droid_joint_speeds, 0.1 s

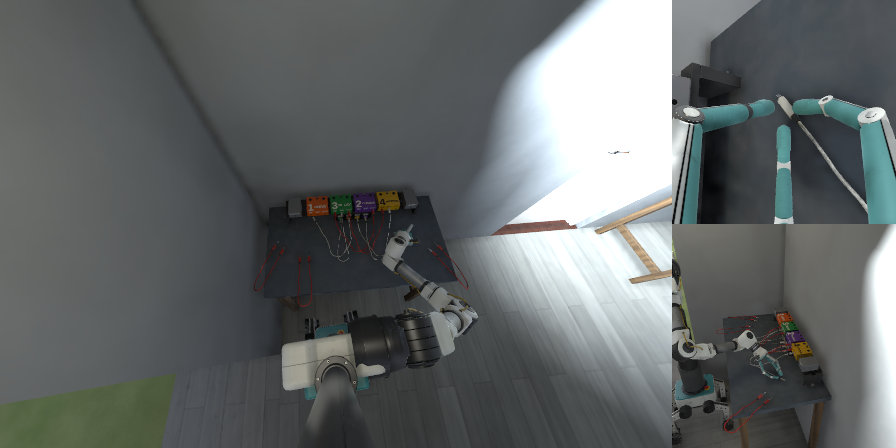R joints 3 47 -36 98 -13 -70 -84, 542 -511 32, 53 -56 -64, -44 46 -77, 22, tips 0 -18 200, 15 8 199, -16 9 200. Torso joints 481. Base. Camera 38 -20 1188, 47 -7 -88, -15 -99 -1

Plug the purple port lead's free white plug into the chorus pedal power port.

[0.13, -0.18, -0.04, -0.25, -0.05, -0.07, 0.07, 0.87, 0.000, 0.000, 0.000, 0.000, 0.000, 0.000, 0.000, 0.000, 0.000, 0.000, 0.000, 0.000, 0.00]
